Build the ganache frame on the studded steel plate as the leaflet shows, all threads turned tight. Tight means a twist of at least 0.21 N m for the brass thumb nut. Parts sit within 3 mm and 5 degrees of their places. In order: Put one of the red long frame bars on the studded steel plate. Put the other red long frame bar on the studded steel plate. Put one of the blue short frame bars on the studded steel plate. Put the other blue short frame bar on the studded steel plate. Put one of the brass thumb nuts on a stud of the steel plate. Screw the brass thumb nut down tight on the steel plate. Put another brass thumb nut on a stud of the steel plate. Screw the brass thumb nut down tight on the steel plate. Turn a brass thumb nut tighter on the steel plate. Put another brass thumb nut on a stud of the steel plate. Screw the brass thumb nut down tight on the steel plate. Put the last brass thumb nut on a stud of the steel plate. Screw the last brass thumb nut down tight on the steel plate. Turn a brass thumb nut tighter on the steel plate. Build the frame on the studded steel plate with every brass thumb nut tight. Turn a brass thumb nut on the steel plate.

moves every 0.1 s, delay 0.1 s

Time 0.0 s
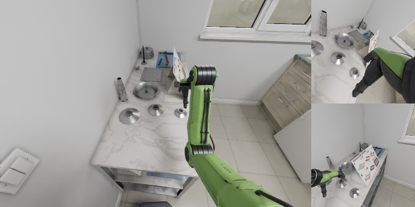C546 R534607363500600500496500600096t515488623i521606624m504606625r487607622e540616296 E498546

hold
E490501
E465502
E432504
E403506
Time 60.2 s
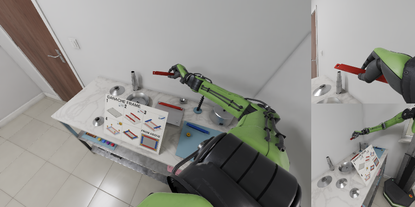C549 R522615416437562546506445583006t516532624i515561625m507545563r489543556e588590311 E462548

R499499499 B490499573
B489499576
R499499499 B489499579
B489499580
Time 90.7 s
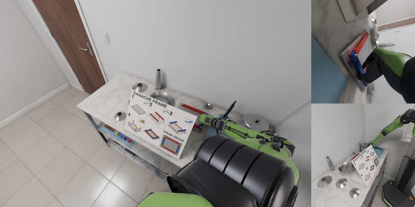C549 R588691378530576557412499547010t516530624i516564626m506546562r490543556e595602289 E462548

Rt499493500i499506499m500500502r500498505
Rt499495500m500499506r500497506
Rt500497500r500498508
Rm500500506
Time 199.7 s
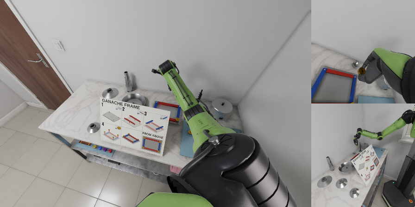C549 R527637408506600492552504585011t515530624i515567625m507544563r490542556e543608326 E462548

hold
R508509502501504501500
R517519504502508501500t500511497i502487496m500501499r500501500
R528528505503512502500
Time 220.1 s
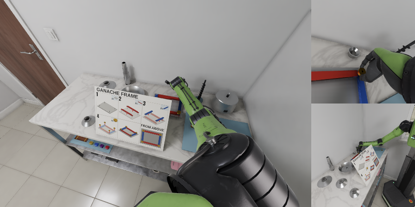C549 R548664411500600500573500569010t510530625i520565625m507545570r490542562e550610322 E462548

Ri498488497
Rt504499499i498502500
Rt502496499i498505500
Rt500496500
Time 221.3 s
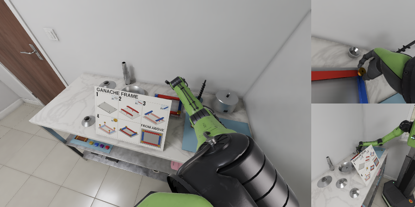C549 R548664411500600500573500569002t501535625i530560624m507545570r490542562e550610322 E462548

Rt511508499
Rt511508498i494493497
Rt512508498i494493497
Rt513509497i493492496
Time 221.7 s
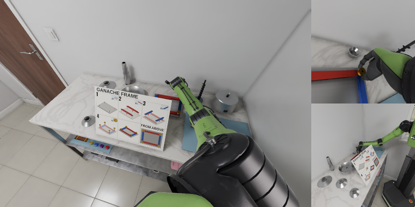C549 R548664411500600500573500569005t503533625i527562625m507545570r490542562e550610322 E462548

Rt513510496i493491496
Rt512512496i493490496
Rt511513496i495489497
Rt509514496
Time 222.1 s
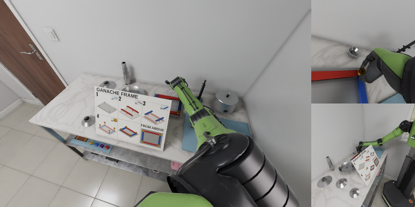C549 R548664411500600500573500569011t512529625i518566625m507545570r490542562e550610322 E462548

Rt504500500i498501500
Rt502497500i498504500
Rt501496500i498505500
Rt497497499i502503499
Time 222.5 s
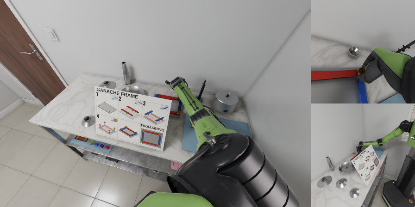C549 R548664411500600500573500569014t517527625i515569625m507545570r490542562e550610322 E462548

Rt490499500i509500500
Rt484504500i515496500
Rt484507500i515493500
Rt491509499i508492499
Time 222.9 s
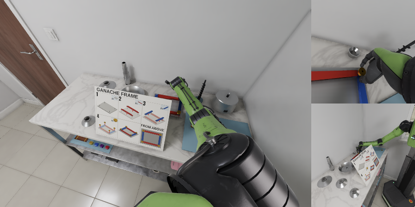C549 R548664411500600500573500569015t505527625i526569625m507545570r490542562e550610322 E462548

Rt501511499i500490498
Rt508513499i494488498
Rt510513499i494488497
Rt511508500i495492498
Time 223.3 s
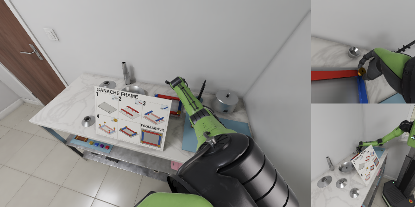C549 R548664411500600500573500569002t501535624i529560625m507545570r490542562e550610322 E462548

Rt512508499i495493497
Rt513508498i494493497
Rt513509497i493492496
Rt513510496i493492496
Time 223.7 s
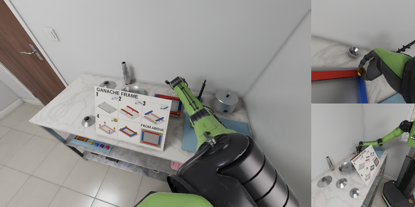C549 R548664411500600500573500569006t505533625i526562625m507545570r490542562e550610322 E462548

Rt513511496i493491496
Rt512512496i494489497
hold
Rt508514496
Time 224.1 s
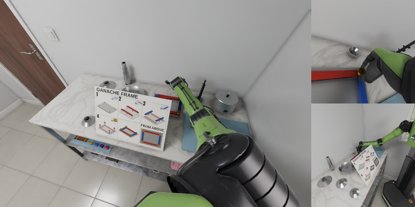C549 R548664411500600500573500569011t514529625i517566625m507545570r490542562e550610322 E462548

Rt502498500i498502500
Rt502496500i499505500
Rt499496500i500505500
Rt493498500i506503500
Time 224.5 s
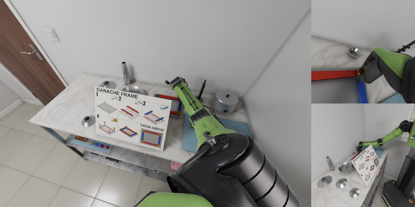C549 R548664411500600500573500569015t517527625i515569625m507545570r490542562e550610322 E462548

Rt486502500i513498500
Rt483506500i516493500
Rt488508499i512492499
Rt497510499i503491499
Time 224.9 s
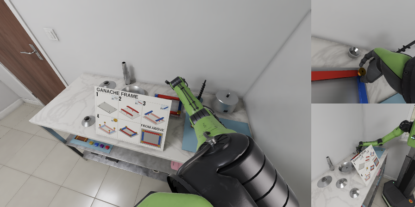C549 R548664411500600500573500569012t502529625i529567625m507545570r490542562e550610322 E462548

Rt506512499i496489498
Rt510513499i493487497
R500500500t511509500i494492498
Rt511508499
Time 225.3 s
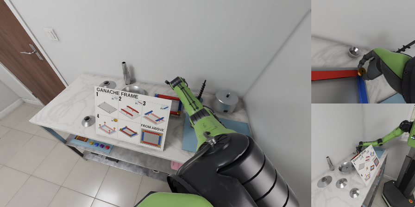C549 R548664411500600500573500569002t501535625i529560625m507545570r490542562e550610322 E462548

Rt512508498i494493497
Rt512509497i494492496
Rt512510497i493492496
Rt512511496i493491496
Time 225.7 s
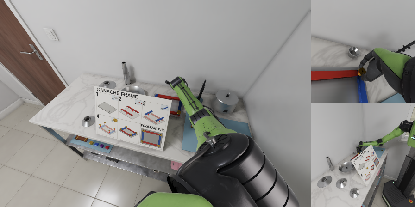C549 R548664411500600500573500569007t506532625i525563625m507545570r490542562e550610322 E462548

Rt512512496i494490496
Rt511513496i495489497
Rt509514496
Rt504499499i498501500
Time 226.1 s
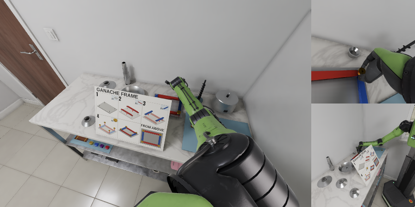C549 R548664411500600500573500569011t515530625i516566625m507545570r490542562e550610322 E462548

Rt502496500i499504500
Rt500496500i499505500
Rt495497500i503503500
Rt488500500i510500500
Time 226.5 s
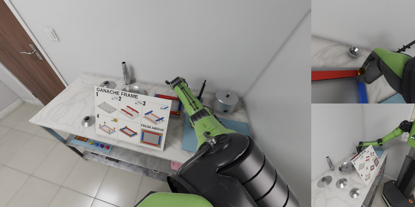C549 R548664411500600500573500569017t517526625i514571625m507545570r490542562e550610322 E462548

Rt483505500i515495500
Rt485508500i515493500
Rt493509499i507491499
Rt504512499i499489498
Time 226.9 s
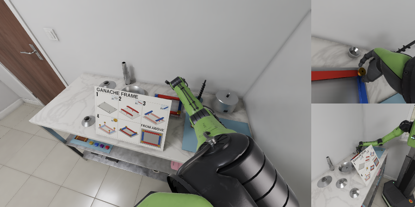C549 R548664411500600500573500569010t499530625i531566625m507545570r490542562e550610322 E462548

Rt509513499i493487497
Rt512509500
hold
Rt512507499i495492497
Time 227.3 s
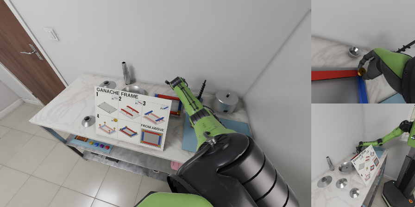C549 R548664411500600500573500569002t501535625i529560625m507545570r490542562e550610322 E462548

Rt512508498i494492497
Rt513509497i493492496
Rt513510496i493492496
Rt513511496i493491496
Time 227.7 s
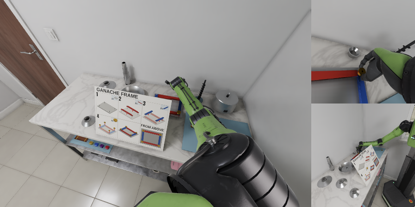C549 R548664411500600500573500569008t506532625i524563625m507545570r490542562e550610322 E462548

Rt512512496i494490497
hold
Rt505500499i496501500
Rt503498500i498503500
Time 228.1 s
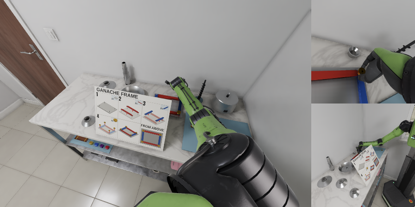C549 R548664411500600500573500569011t515529625i516567625m507545570r490542562e550610322 E462548

Rt502496500i498505500
Rt498497500i501504500
Rt491499500i507501500
Rt485503500i514496500
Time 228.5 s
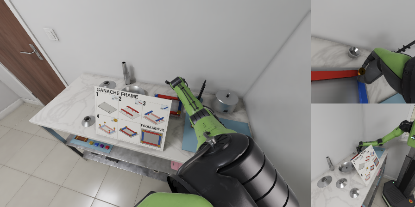C549 R548664411500600500573500569017t516526625i515571625m507545570r490542562e550610322 E462548

Rt484507500i516493500
Rt490508499i510492499
Rt499510499i501491498
Rt507513499i495488497
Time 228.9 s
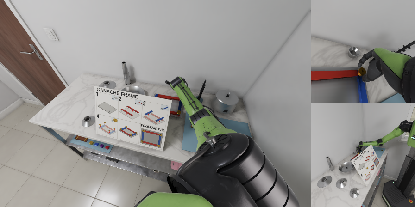C549 R548664411500600500573500569007t499532624i532564625m507545570r490542562e550610322 E462548

Rt510513499i493487497
Rt511508499i495492498
Ri495492498
Rt512508498i494493497
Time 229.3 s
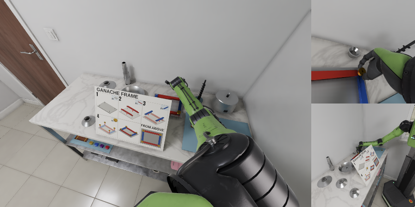C549 R548664411500600500573500569003t502535625i528560625m507545570r490542562e550610322 E462548

Rt512509498i493492497
Rt513510497i493492496
Rt513511496i493491496
Rt512512496i494490496
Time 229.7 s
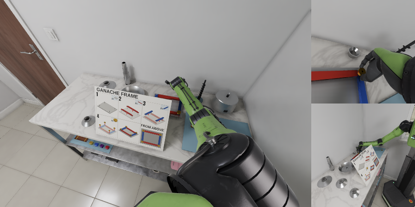C549 R548664411500600500573500569009t508531625i522565625m507545570r490542562e550610322 E462548

Rt511513496
Ri498488497
Rt503499499i498502500
Rt502496499i499505500
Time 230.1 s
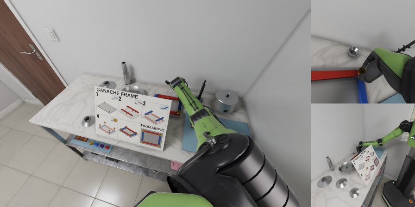C549 R548664411500600500573500569011t517529625i515566625m507545570r490542562e550610322 E462548

Rt500496500
Rt494497500i505503500
Rt487501500i512499500
Rt483506500i516494500
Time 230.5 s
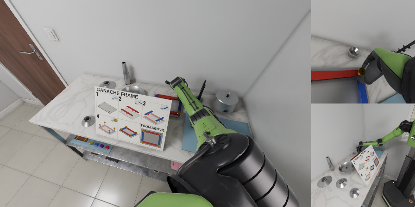C549 R548664411500600500573500569018t514525624i517571625m507545570r490542562e550610322 E462548

Rt486509500i512492500
Rt495510500i505491499
Rt505512499i497489498
Rt510513499i493487497
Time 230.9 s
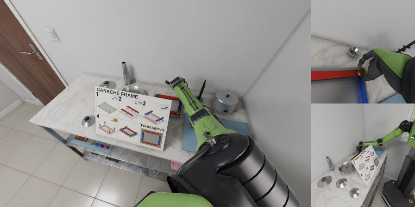C549 R548664411500600500573500569004t499534625i531562625m507545570r490542562e550610322 E462548

R500500500t511508499i494491498
Rt511508499
Rt512508499i495493497
Rt512509498i494493497
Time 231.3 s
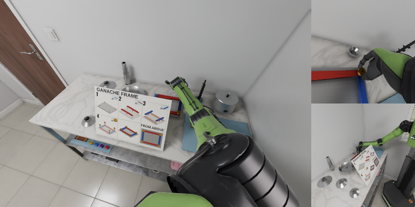C549 R548664411500600500573500569004t503534625i528561625m507545570r490542562e550610322 E462548

Rt513509497i493492496
Rt513510496i493491496
Rt512511496i493490496
Rt511513496i494489497
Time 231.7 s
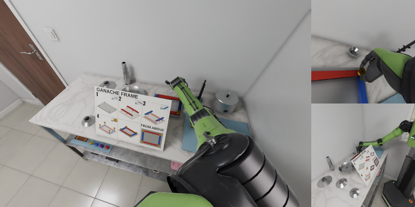C549 R548664411500600500573500569010t509530625i521565625m507545570r490542562e550610322 E462548

Rt509514496
Rt504500499i497501500
Rt502497500i499504500
Rt501496500i499505500
